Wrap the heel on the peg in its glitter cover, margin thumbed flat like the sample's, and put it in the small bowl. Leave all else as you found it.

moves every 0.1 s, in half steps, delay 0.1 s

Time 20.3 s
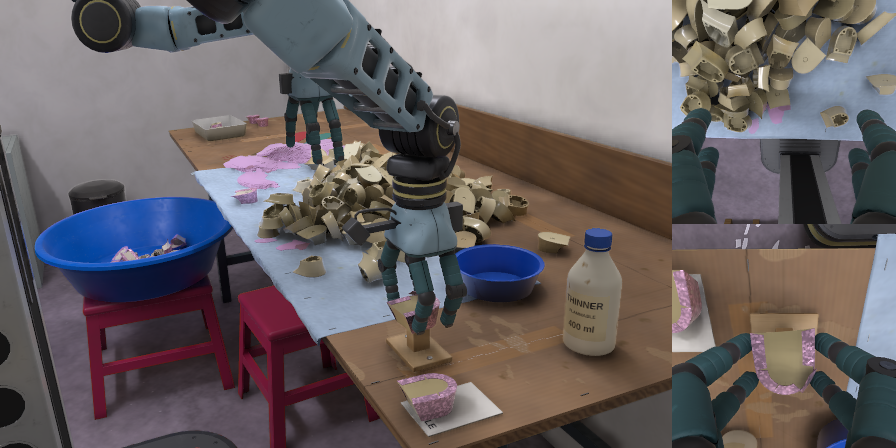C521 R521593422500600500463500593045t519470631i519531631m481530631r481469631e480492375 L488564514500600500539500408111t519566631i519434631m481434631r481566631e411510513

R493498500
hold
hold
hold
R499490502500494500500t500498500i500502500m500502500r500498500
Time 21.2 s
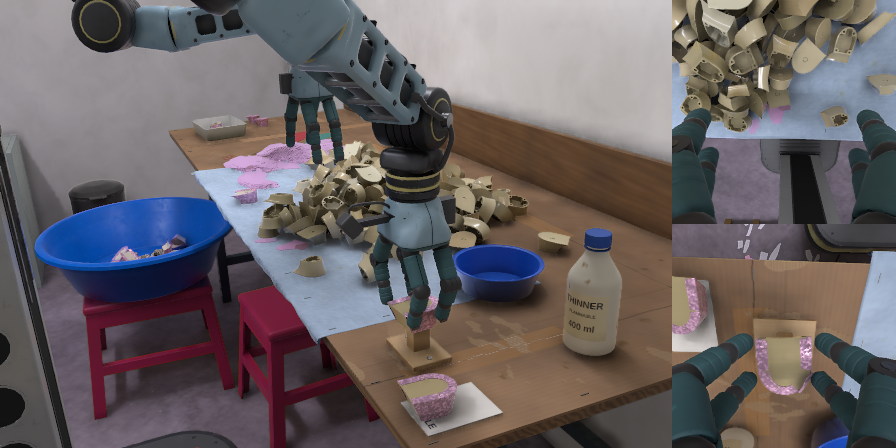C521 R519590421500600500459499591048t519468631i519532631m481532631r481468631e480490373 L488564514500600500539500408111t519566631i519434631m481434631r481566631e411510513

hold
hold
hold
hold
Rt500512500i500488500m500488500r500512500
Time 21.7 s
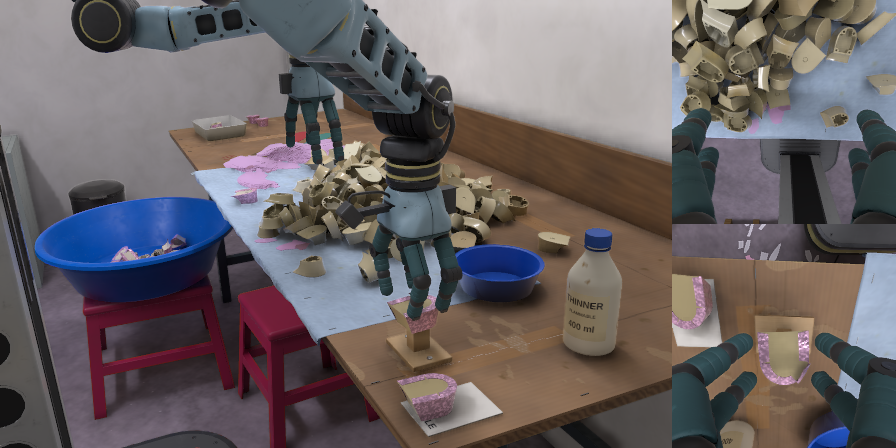C521 R520588421499600501459499591049t519468631i519533631m481532631r481468631e481489371 L488564514500600500539500408111t519566631i519434631m481434631r481566631e411510513

hold
Rt500513500i500488500m500488500r500512500
Rt500506500i500491500m500492500r500509500
Rt500509497i500488496m500488496r500513496
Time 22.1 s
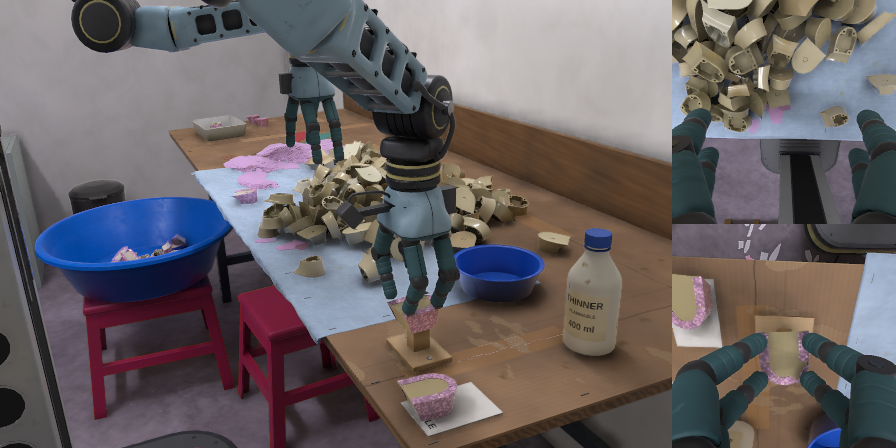C521 R520588421499600501459499591025t519480631i519521631m481521631r481479631e481489371 L488564514500600500539500408111t519566631i519434631m481434631r481566631e411510513

R498498499t500510496i500485494m500484494r500516494
R498498499t500508498i500490497m500489497r500510497
Rt500505499i500494498m500493498r500506498
Rt500504499i500496499m500496499r500504499
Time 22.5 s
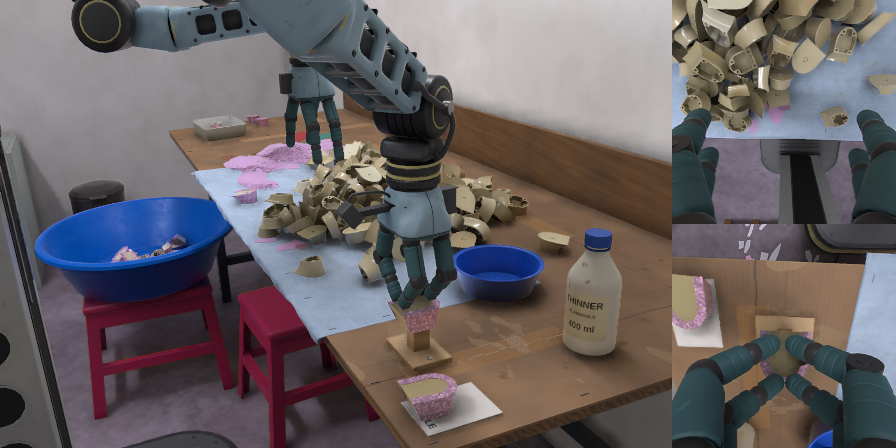C521 R520588421499600501459499591002t519490628i519508627m481508627r481493627e481489371 L488564514500600500539500408111t519566631i519434631m481434631r481566631e411510513

Rt500495502i500507503m500507503r500494503
Ri500507504m500507504r500493504
Rt500495503
Rm500503502
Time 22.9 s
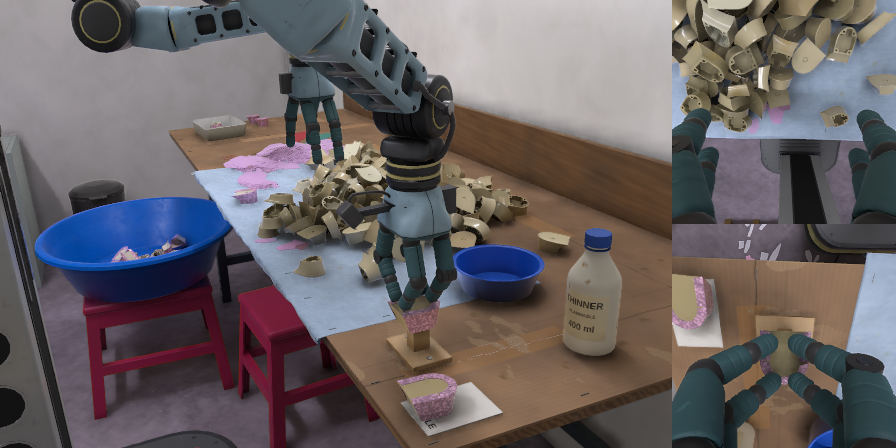C521 R520588421499600500459499591009t519487630i519512630m481512630r481489630e481489371 L488564514500600500539500408111t519566631i519434631m481434631r481566631e411510513

hold
hold
hold
hold
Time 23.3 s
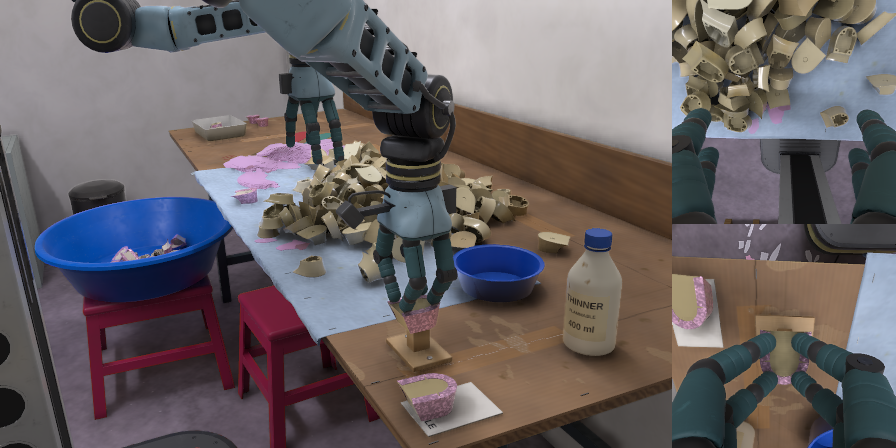C521 R520588421499600501459499591011t519486631i519514631m481514631r481487631e481489371 L488564514500600500539500408111t519566631i519434631m481434631r481566631e411510513

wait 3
R497500500
hold
R497504500
R499506502
R499508502r500499500
R499508502500498500500
Rt500499500
hold
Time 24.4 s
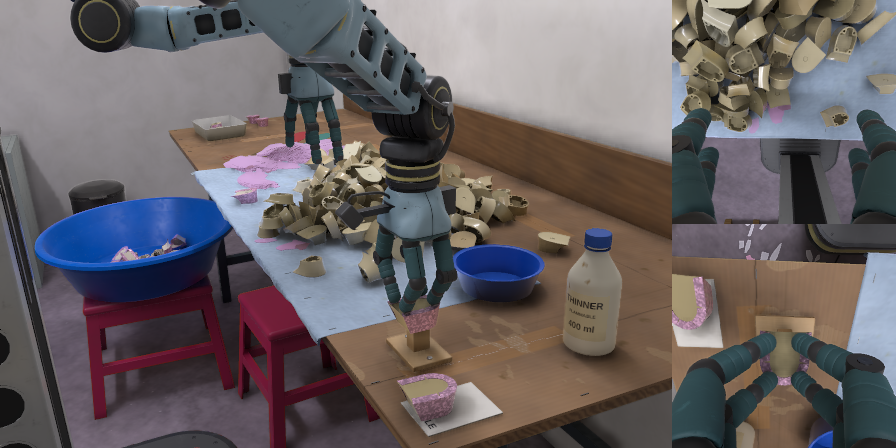C521 R520588421500600500459500591011t519486631i519514631m481514631r481487631e481489372 L488564514500600500539500408111t519566631i519434631m481434631r481566631e412510513

R497502500500500500500
R497492500
R497486500
hold
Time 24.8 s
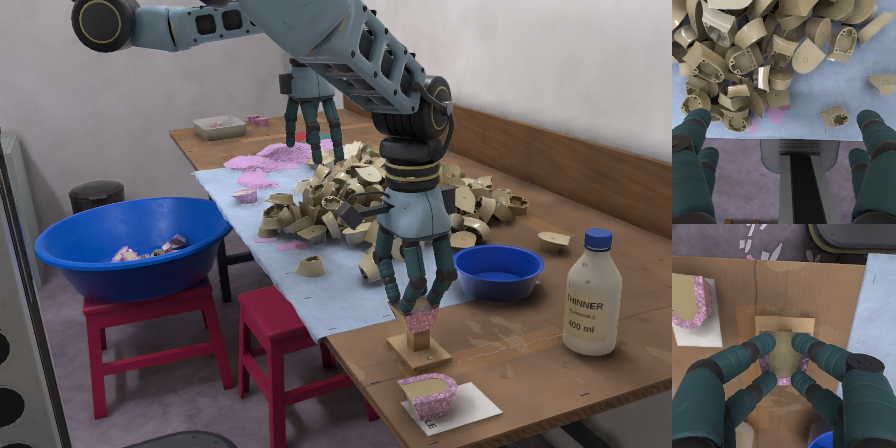C521 R520587421500600500458500591012t519486631i519514631m481514631r481486631e481489371 L488564514500600500539500408111t519566631i519434631m481434631r481566631e412510513

R497490500
hold
hold
hold
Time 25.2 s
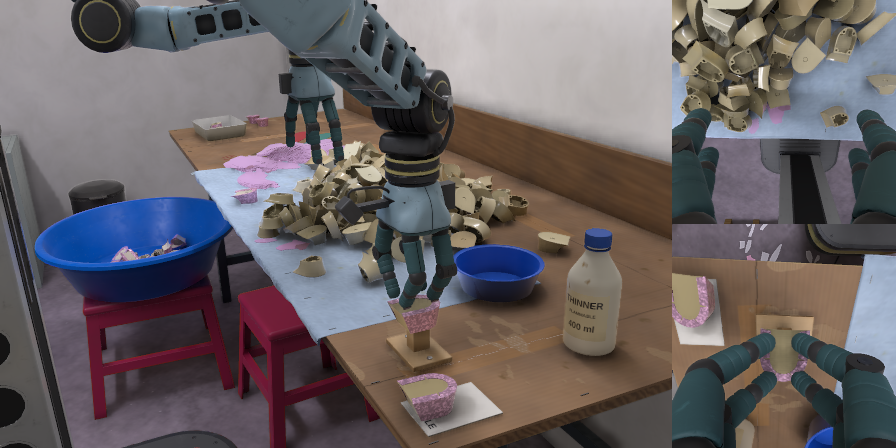C521 R519586421500600500458500591012t519486631i519514631m481514631r481486631e481488371 L488564514500600500539500408111t519566631i519434631m481434631r481566631e411510513

Rt500494500i500507500m500506500r500494500
R499500502500502500500t500482500i500518500m500518500r500482500
Rt500480500i500521500m500521500r500480500
R499500502r500484500
R499500502500502500500
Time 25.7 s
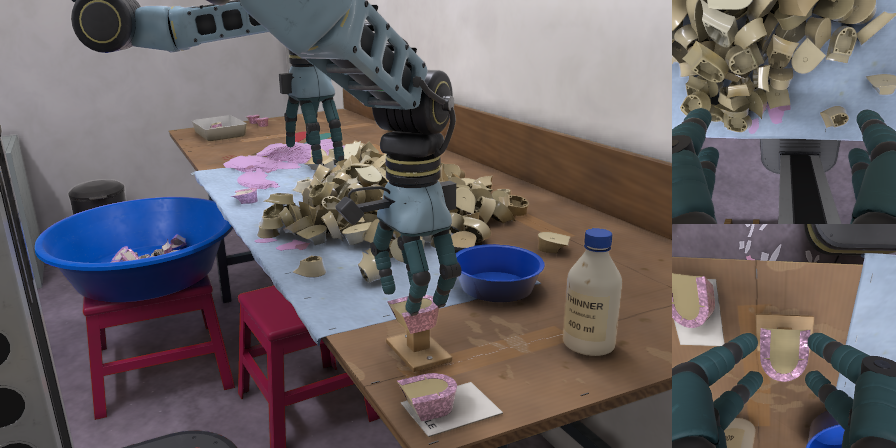C521 R520587421499600500459500591049t519467631i519532631m481532631r481468631e481489371 L488564514500600500539500408111t519566631i519434631m481434631r481566631e411510513

R499500502500504500500
R499500502
R499502502
R498502503500502500500
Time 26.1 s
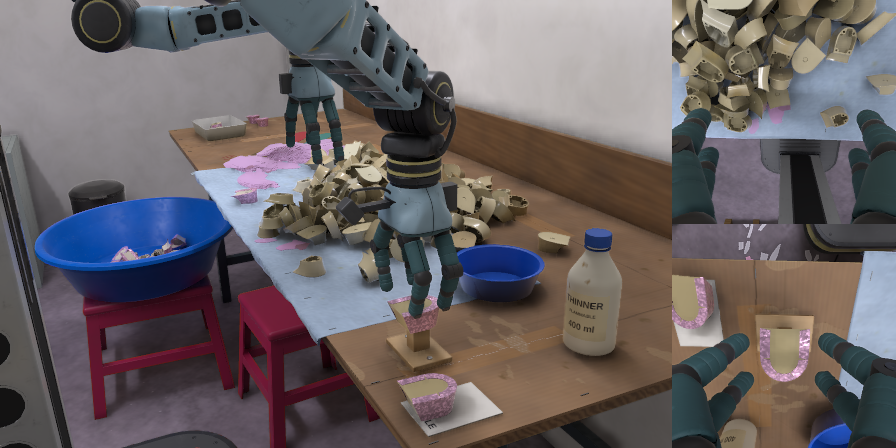C521 R520587421499600500461499592054t519465631i519535631m481535631r481465631e481489371 L488564514500600500539500408111t519566631i519434631m481434631r481566631e411510513

hold
R499500502500504500500
R499500502
R499504502
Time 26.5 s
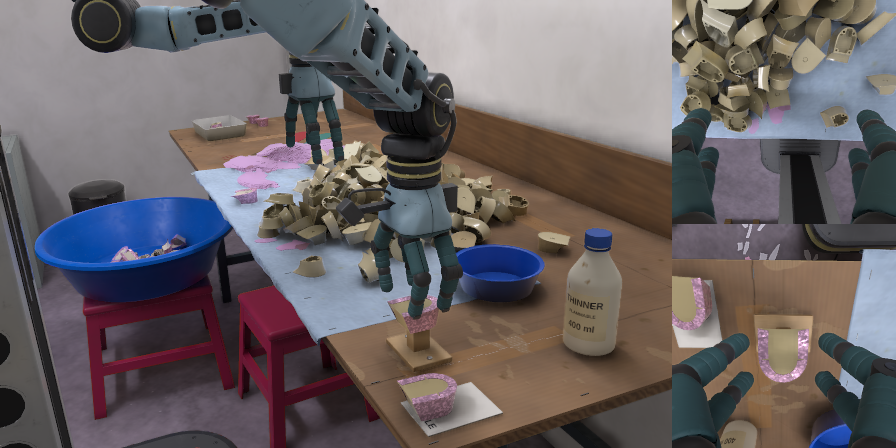C521 R520587421499600500462499593054t519465631i519535631m481535631r481465631e481489372 L488564514500600500539500408111t519566631i519434631m481434631r481566631e411510513

R499508502
R497516500
R497520500
R497526500
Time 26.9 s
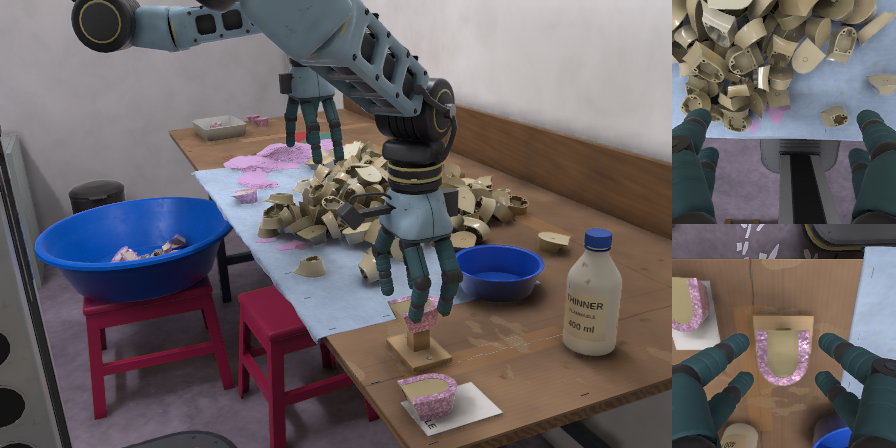C521 R520589421499600500462499593054t519465631i519535631m481535631r481465631e481490372 L488564514500600500539500408111t519566631i519434631m481434631r481566631e411510513

R497526500
hold
R499508502
hold
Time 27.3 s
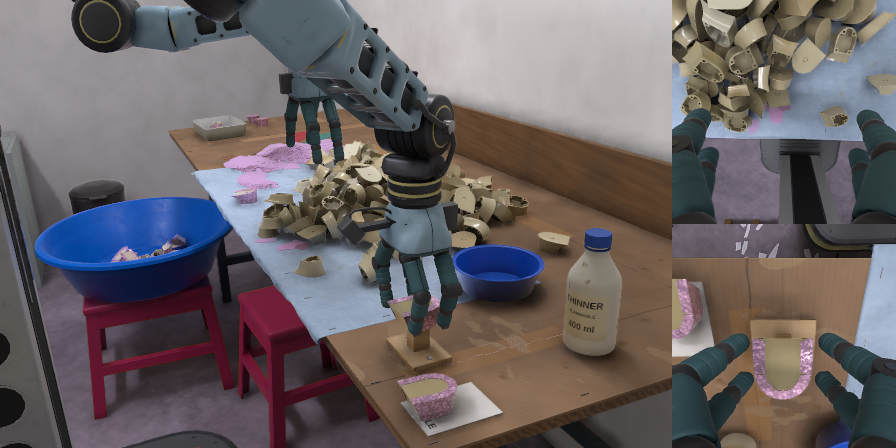C521 R520593421499600500462499593054t519465631i519535631m481535631r481465631e480492375 L488564514500600500539500408111t519566631i519434631m481434631r481566631e411510513

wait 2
R497500500t500506500i500494500m500494500r500506500
Rt500512500i500488500m500488500r500512500
Rt500512500i500488500m500488500r500512500
Rt500502500i500498500m500498500r500503500
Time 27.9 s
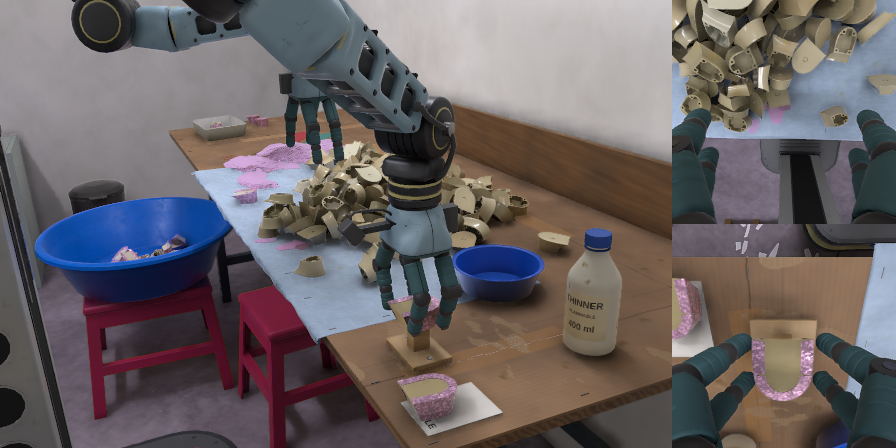C521 R520593421499600500462499593045t519470631i519531631m481531631r481469631e480492375 L488564514500600500539500408111t519566631i519434631m481434631r481566631e411510513

Rt500504499i500492498m500493498r500507498
Rt500510497i500484496m500487496r500514496
Rt500513496i500479494m500481494r500519494
Rm500484495r500517494
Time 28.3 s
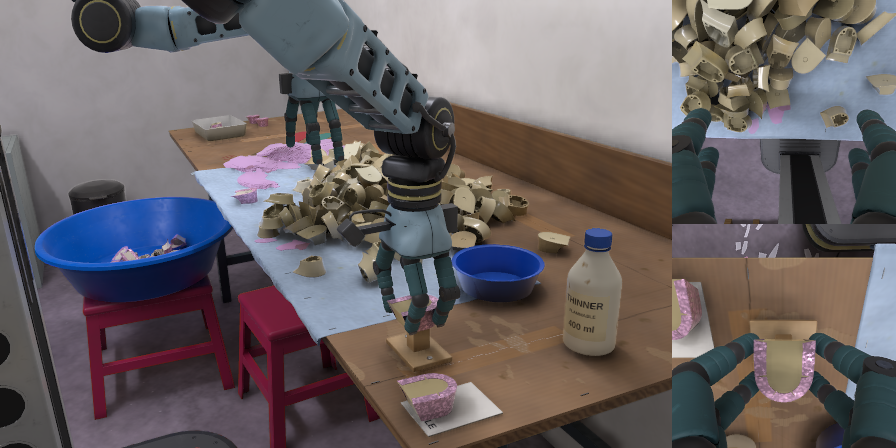C521 R520593421499600500462499593037t519474631i519527631m481525631r481475631e480492375 L488564514500600500539500408111t519566631i519434631m481434631r481566631e411510513

Ri500481494m500484495
Rt500507498i500487496m500490497r500510497
R499496502r500509497
R499492502
R499488502i500487497
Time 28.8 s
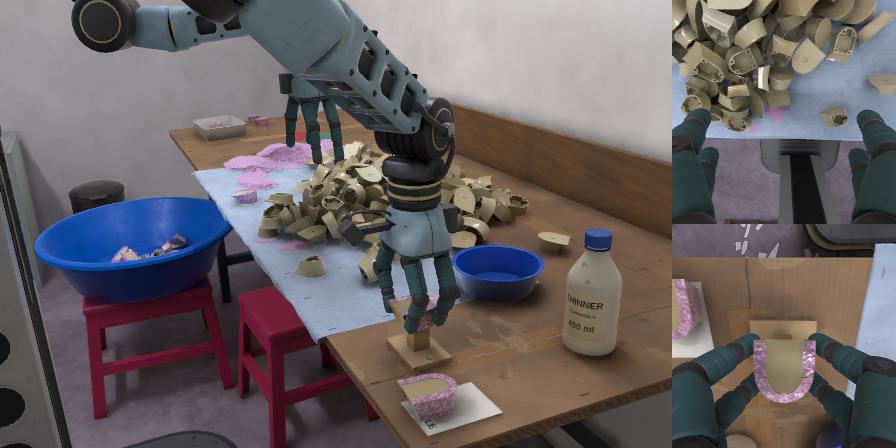C521 R520593421499600500462499593036t519474630i519526631m481524630r481476630e480492375 L488564514500600500539500408111t519566631i519434631m481434631r481566631e411510513

R498482499
R498478499
R497482500
Rt500509498i500486496r500511497
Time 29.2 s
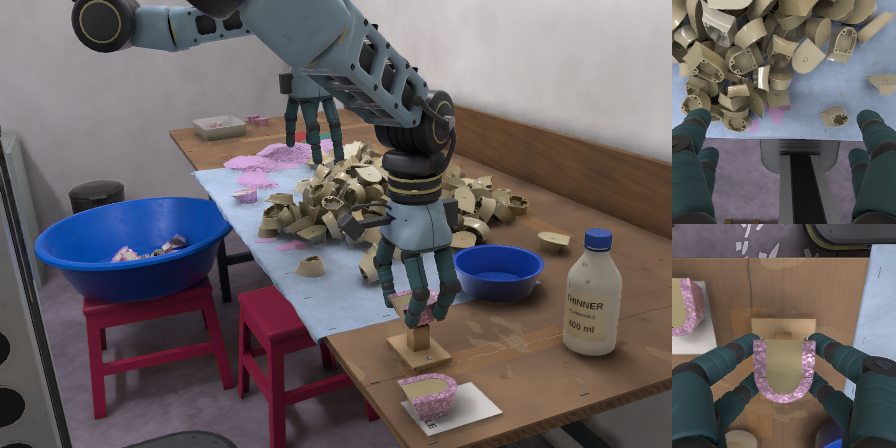C521 R520591421499600500462499593036t519474630i519526631m481524630r481476630e480491373 L488564514500600500539500408111t519566631i519434631m481434631r481566631e411510513

Rt500510498i500484496m500488497r500513497
Rt500511497i500482495m500486496r500515496
Rt500512497i500481494m500485495r500516495
hold
R497486500
R499464502
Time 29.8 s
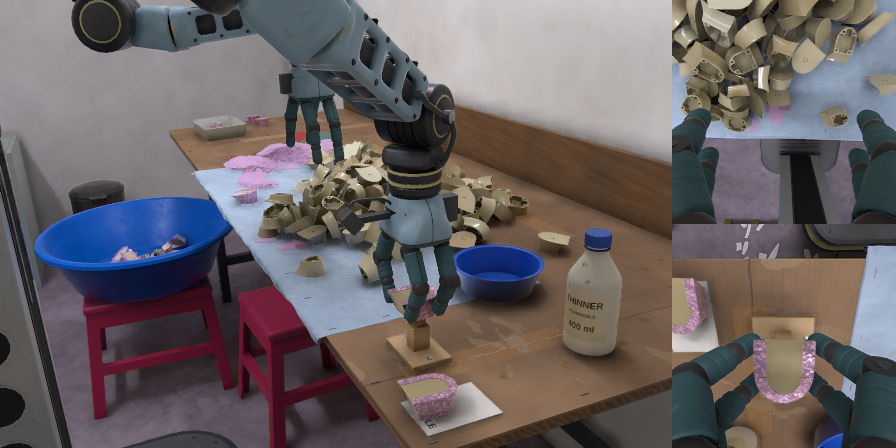C521 R520590421499600500462499593035t519475630i519526631m481524630r481476630e480490373 L488564514500600500539500408111t519566631i519434631m481434631r481566631e411510513

R493454522
R485458561
R477478595
R474498612
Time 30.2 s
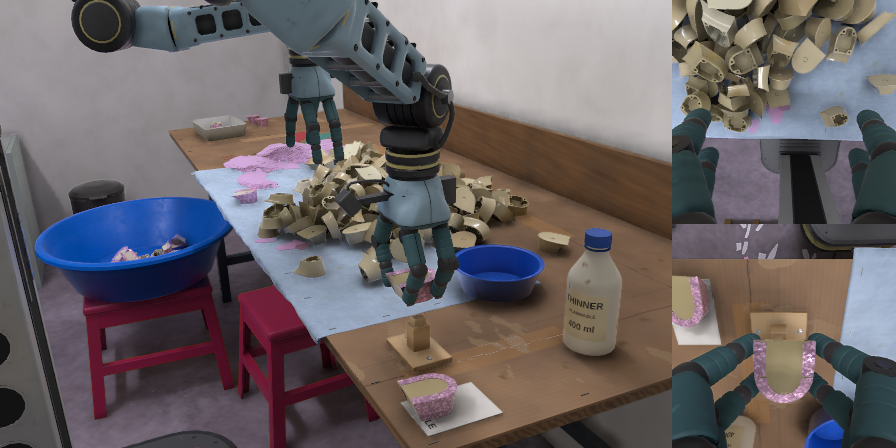C521 R519584426499600501462499593035t519475630i519526631m481524630r481476630e481490374 L488564514500600500539500408111t519566631i519434631m481434631r481566631e411510513

R474510608
R478514593
R483510567
R489506539
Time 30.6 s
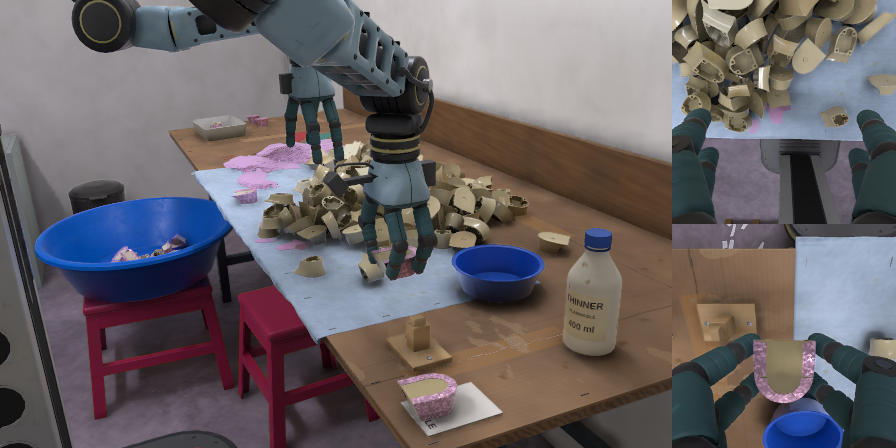C521 R516585441499600500463500593035t519475630i519526631m481524630r481476630e482495383 L488564514500600500539500408111t519566631i519434631m481434631r481566631e411510513

Rt500509498i500484496m500488497r500513497
Rt500507499i500487497m500491498r500509498
hold
Rt500508498
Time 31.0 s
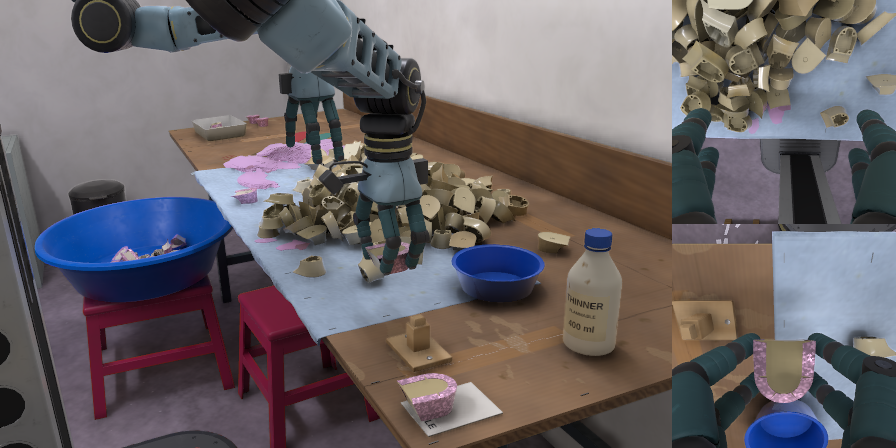C521 R514586446499600500462499593036t519474631i519526631m481524630r481476631e482496386 L488564514500600500539500408111t519566631i519434631m481434631r481566631e411510513

hold
B506500500
B517500500
B530500500
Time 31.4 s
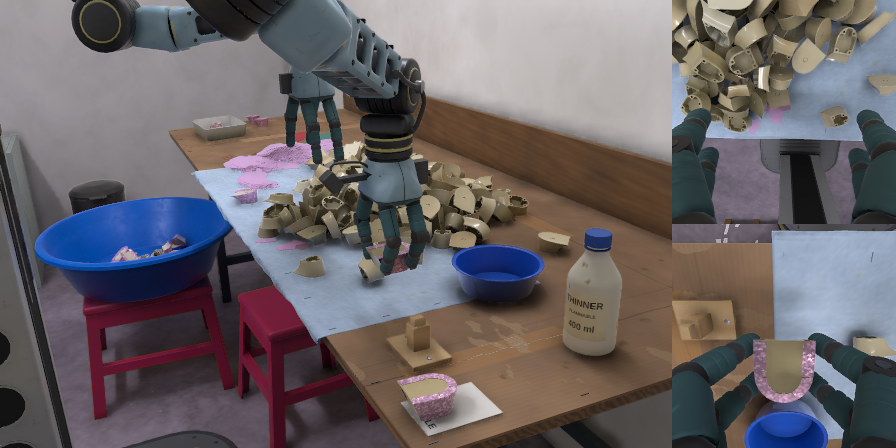C521 R515586446499600500462499593036t519474631i519527631m481524630r481476631e483496387 L488564514500600500539500408111t519566631i519434631m481434631r481566631e412510514

B541500500
B549500500
B554500500
B554500500
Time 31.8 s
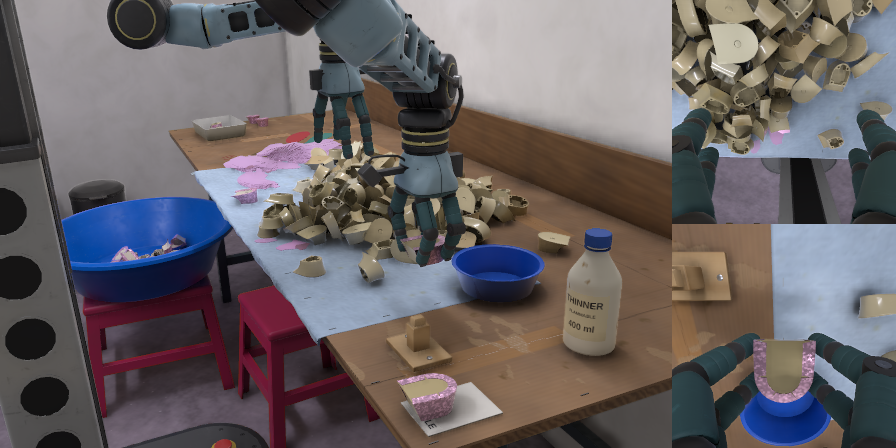C521 R532586454499600500462499593036t519474631i519527631m481524630r481476631e502496395 L506564521500600500539500408111t519566631i519434631m481434631r481566631e432510522

B551500500
B545500500
B537500500
B525500500
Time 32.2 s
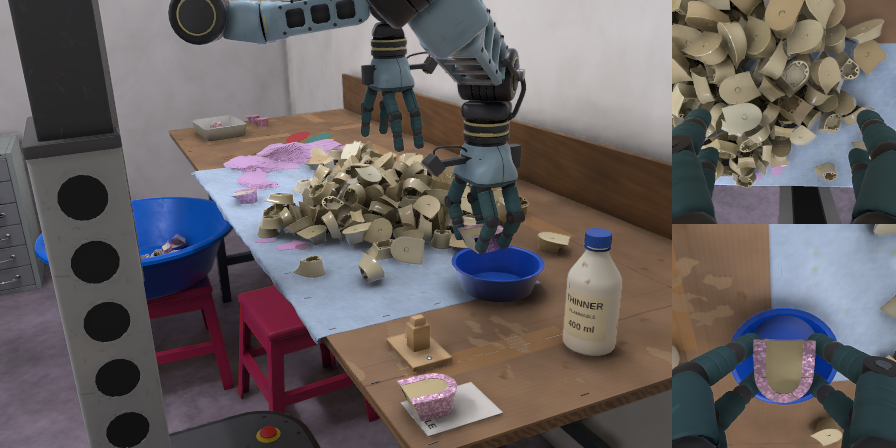C521 R550586461499600500463499593036t519474631i519527631m481524630r481476631e517496401 L523564529500600500539500408111t519566631i519434631m481434631r481566631e446510528

B513500500
hold
hold
hold
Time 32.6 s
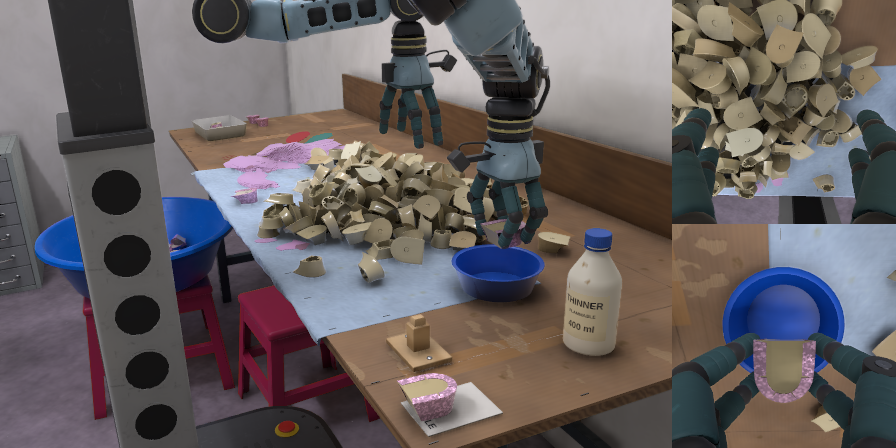C521 R556586464499600500462499593036t519474631i519527631m481524630r481476631e523496403 L530564531500600500539500408111t519566631i519434631m481434631r481566631e452511531

hold
hold
hold
hold
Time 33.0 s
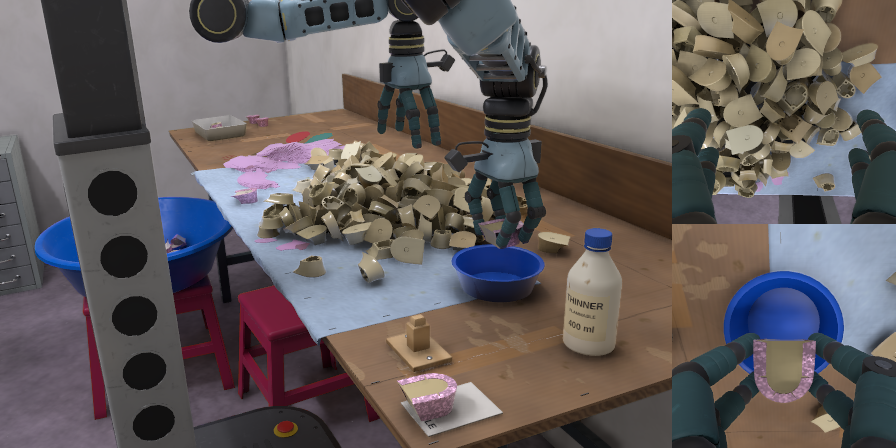C521 R556586464499600500462499593036t519474631i519527631m481524630r481476631e523496404 L529565531500600500539500408111t519566631i519434631m481434631r481566631e453510531

hold
R490516497
R485536496
R485556496
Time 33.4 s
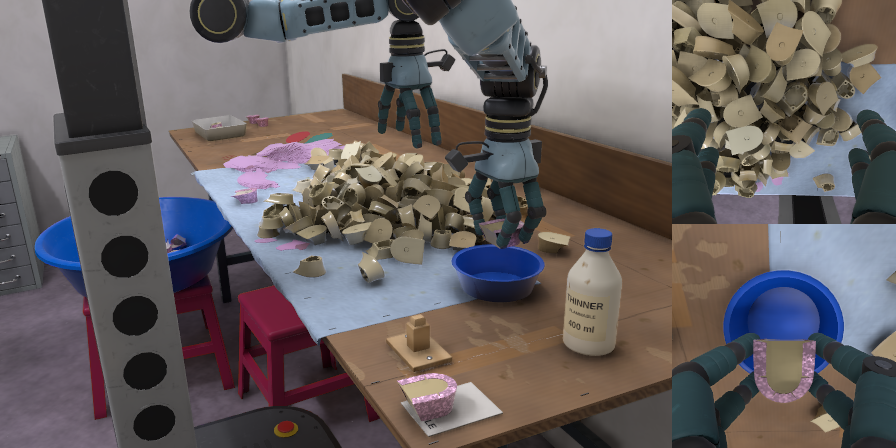C521 R555586463499600500463499593036t519474631i519527631m481524630r481476631e523496404 L529564531500600500539500408111t519566631i519434631m481434631r481566631e453510531

R487564498i501485496m501490497r501511497
R492562497t499510497i501483495m501488496r501513496
R494556498t499511497i501481494m501486496r501515496
R497542500t500512497m501485496r501516496
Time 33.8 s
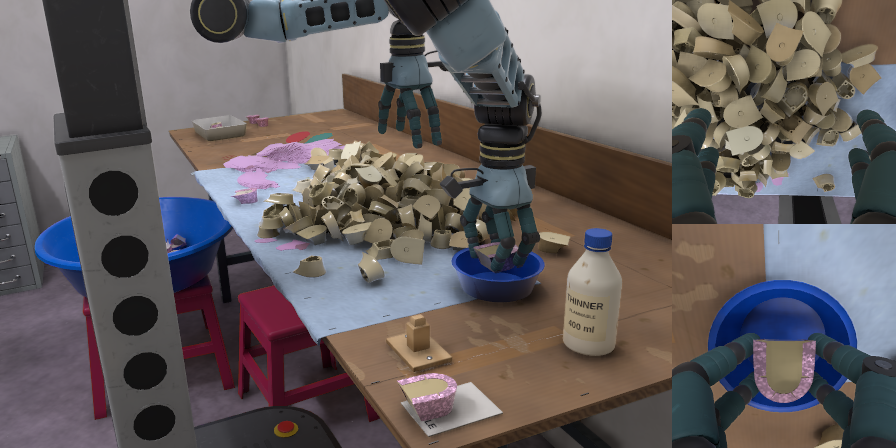C521 R554596463499600500463499593036t519474631i519526631m481524630r481476631e521499408 L529564531500600500539500408111t519566631i519434631m481434631r481566631e453510531

R497528500
R500514500m501485495
hold
Rt500507498i501487496m501491497r501509497
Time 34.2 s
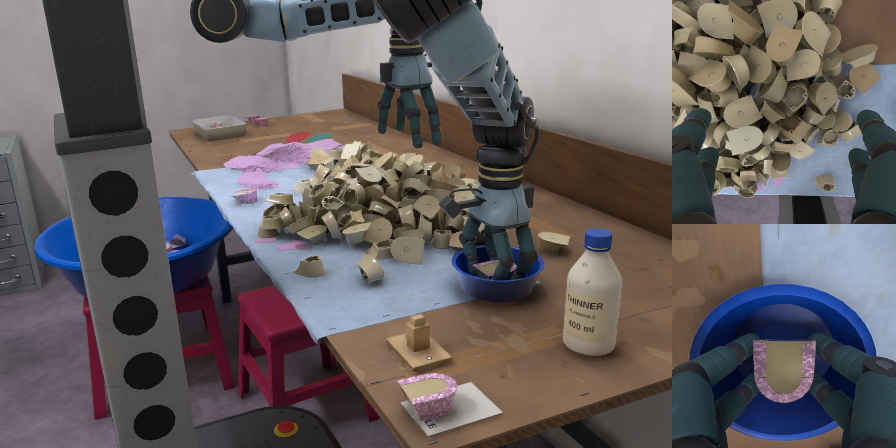C521 R554602463499600500462499593035t519475630i519526631m481524630r481476631e520501412 L529564531500600500539500408111t519566631i519434631m481434631r481566631e453510531

Rr501509497
Rr501509497
hold
R497500500t500504499i500493498m500495499r500505499
R497502500t500501500i500501500m500501500r500501500
Rt500498500i500502500m500502500r500498500
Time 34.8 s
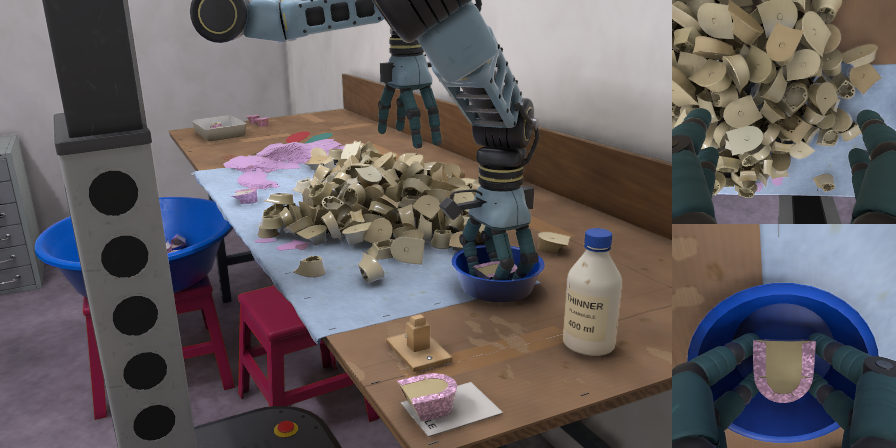C521 R554603463499600500462499593037t519474630i519527630m481524630r481475631e520501412 L529564531500600500539500408111t519566631i519434631m481434631r481566631e453510531

Rt500496500i500504500m500504500r500496500
Rt500493500i500506500m500508500r500491500
Rt500494500i500506500m500508500
R498490499i500504501m500506501
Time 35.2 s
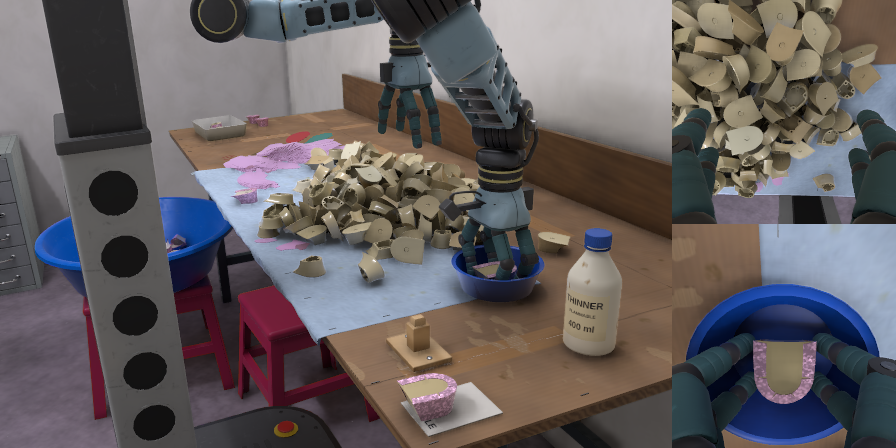C521 R553603463499600500462499593046t519469630i519531630m481529630r481470631e520501413 L529564531500600500539500408111t519566631i519434631m481434631r481566631e453510531

R498476499
R498454499
R499430502
R494410498t500500501
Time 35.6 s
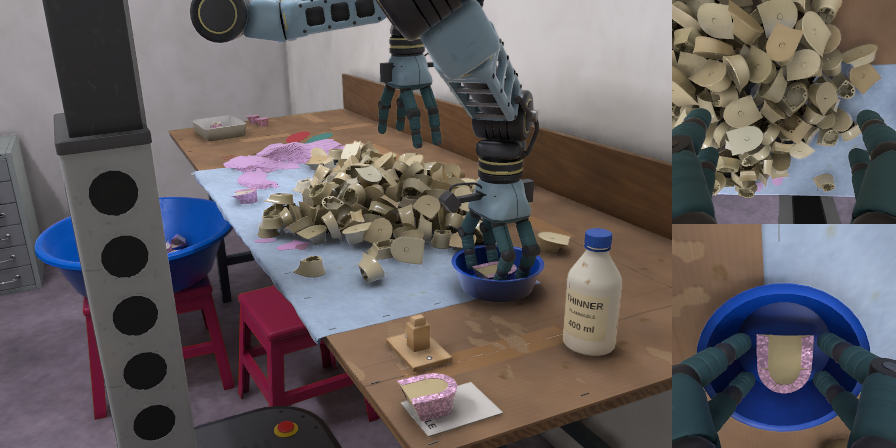C521 R554599463499600500463499593052t519466630i519534631m481534631r481466631e520500410 L529564531500600500539500408111t519566631i519434631m481434631r481566631e453510531

R484398495
R471400488
R459408485
R456422482
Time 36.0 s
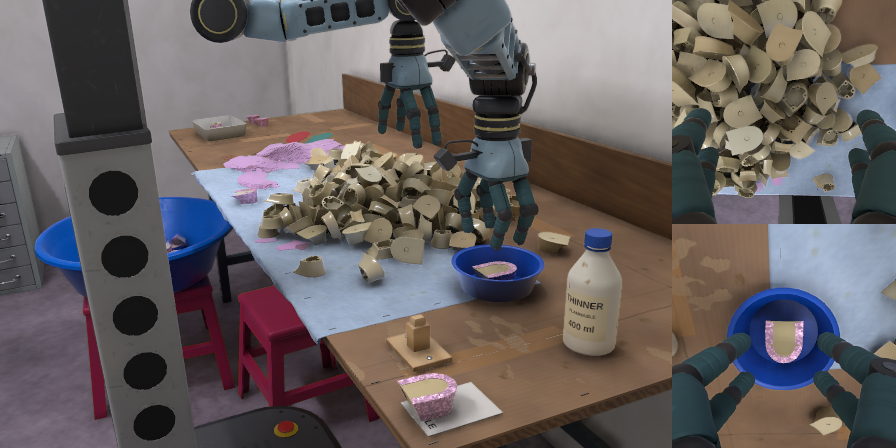C521 R551583462500600501462499593052t519466631i519534631m481534631r481466631e522496400 L529564531500600500539500408111t519566631i519434631m481434631r481566631e453510531

R456436482
R465454487
R478472493
hold
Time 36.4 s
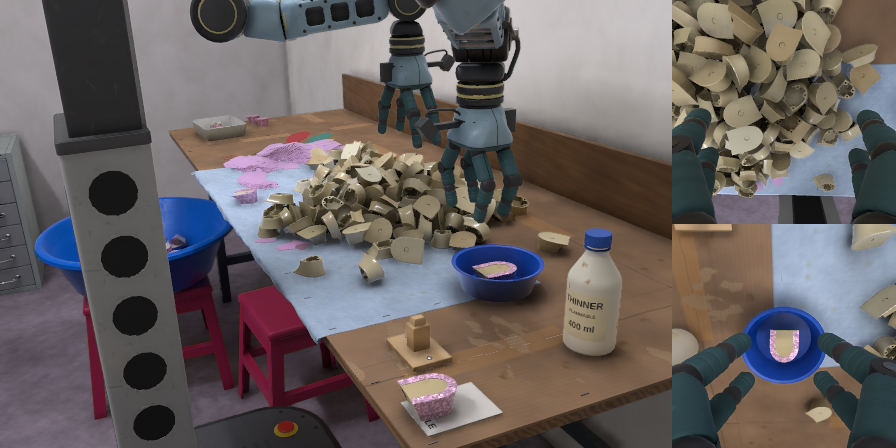C521 R545573459500600500462499593052t519466631i519534631m481534631r481466631e521492392 L529564531500600500539500408111t519566631i519434631m481434631r481566631e453510531

hold
R497498500
hold
hold
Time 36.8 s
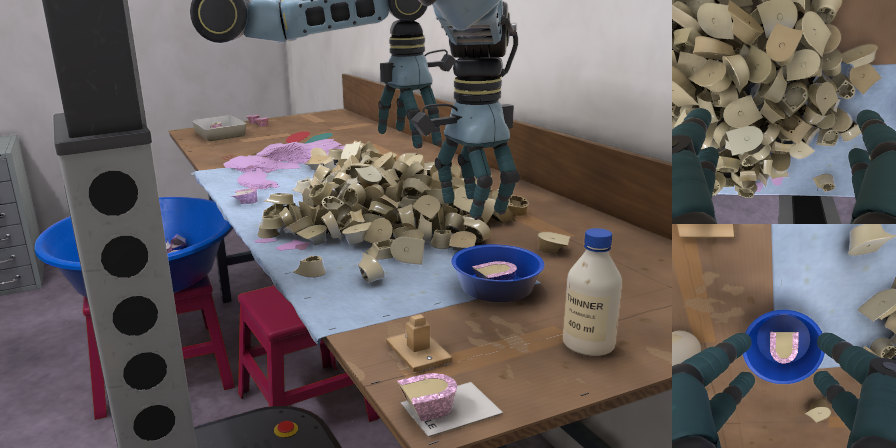C521 R544572459499600500463499593052t519466631i519534631m481534631r481466631e521491391 L529564531500600500539500408111t519566631i519434631m481434631r481566631e453510531

hold
hold
hold
hold
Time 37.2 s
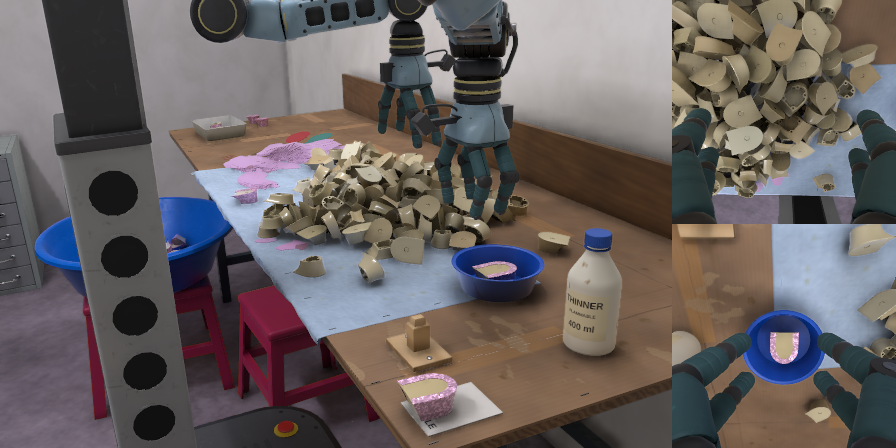C521 R544572459499600500462499593052t519466631i519534631m481534631r481466631e521491391 L529564531500600500539500408111t519566631i519434631m481434631r481566631e453510531

hold
hold
hold
hold
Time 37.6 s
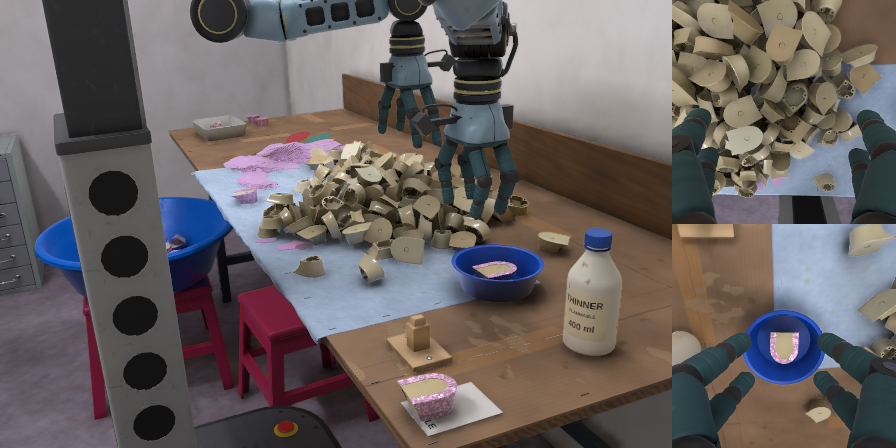C521 R544572459499600500462499593052t519466631i519534631m481534631r481466631e521491391 L529564531500600500539500408111t519566631i519434631m481434631r481566631e453510531

done
